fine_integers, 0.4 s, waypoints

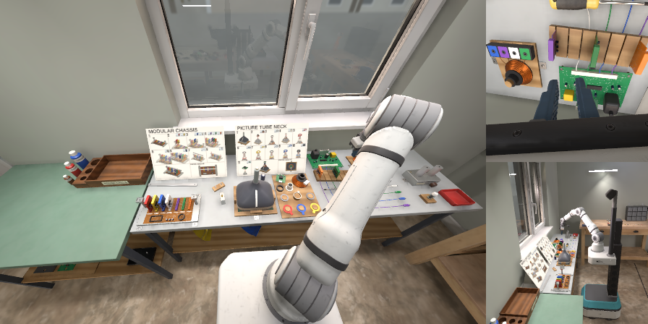R 572 -463 208, 18 -19 -96, -10 97 -21, 21. Base. Camera 4 146 771, 69 -4 -72, -5 -100 0
57168,-46284,20819,-1724,29504,-3067,2085,0,0,0

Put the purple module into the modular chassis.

58299,-52334,12009,846,31319,-1025,2085,-2,-1,0
